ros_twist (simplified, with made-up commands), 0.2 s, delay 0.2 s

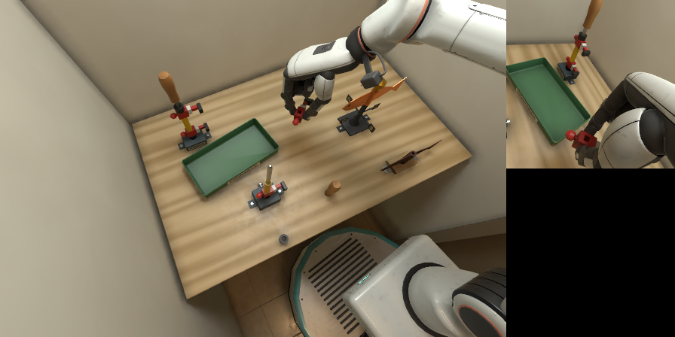R 618 30 200, -12 10 -99, 88 47 -6, 4, tips 22 49 176, 22 84 178, 10 64 89, -15 61 80, -31 59 73. Base. Camera 376 336 711, 32 -21 -92, -57 -82 -1

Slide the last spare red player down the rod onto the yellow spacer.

twist: {linear: {x: -0.083, y: 0.094, z: 0.075}, angular: {x: -0.01, y: -0.03, z: -0.56}}
gripper: {position: 0.000}
thumb: {thumb_x: 0.000, thumb_y: 0.000, thumb_z: 0.000}
index: {index_x: 0.000, index_y: 0.000, index_z: 0.000}
middle: {middle_x: 0.000, middle_y: 0.000, middle_z: 0.000}
ring: {ring_x: 0.000, ring_y: 0.000, ring_z: 0.000}
little: {little_x: 0.000, little_y: 0.000, little_z: 0.000}
cmd_vel: {linear: {x: 0.000, y: 0.000}, angular: {z: 0.00}}
